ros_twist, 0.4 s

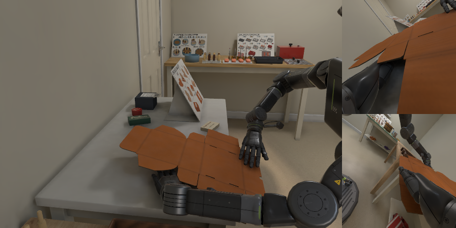R 316 -127 743, 6 30 -95, 17 94 31, 28, tips 56 104 75, 27 141 100, 5 152 104, -18 144 99, -40 123 85. L 617 152 756, 12 -38 -92, -29 87 -40, 27, tips 56 -104 75, 27 -143 97, 5 -149 107, -18 -145 97, -40 -123 85. Base. Camera 500 881 1330, 15 -93 -35, -99 -15 -1

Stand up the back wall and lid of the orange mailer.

right_twist: {linear: {x: 0.006, y: 0.012, z: 0.068}, angular: {x: -0.01, y: 0.00, z: -0.16}}
right_gripper: {position: 0.027}
right_thumb: {thumb_x: 0.000, thumb_y: 0.000, thumb_z: 0.000}
right_index: {index_x: -0.001, index_y: -0.009, index_z: 0.009}
right_middle: {middle_x: 0.000, middle_y: -0.001, middle_z: 0.000}
right_ring: {ring_x: 0.001, ring_y: 0.003, ring_z: -0.003}
right_little: {little_x: 0.000, little_y: 0.000, little_z: -0.002}
left_twist: {linear: {x: 0.012, y: -0.042, z: 0.000}, angular: {x: 0.00, y: -0.01, z: 0.01}}
left_gripper: {position: 0.027}
left_thumb: {thumb_x: 0.000, thumb_y: 0.000, thumb_z: 0.000}
left_index: {index_x: 0.000, index_y: 0.000, index_z: 0.000}
left_middle: {middle_x: -0.002, middle_y: -0.003, middle_z: -0.003}
left_ring: {ring_x: 0.000, ring_y: 0.000, ring_z: 0.000}
left_little: {little_x: 0.000, little_y: 0.000, little_z: 0.000}
cmd_vel: {linear: {x: 0.000, y: 0.000}, angular: {z: 0.000}}
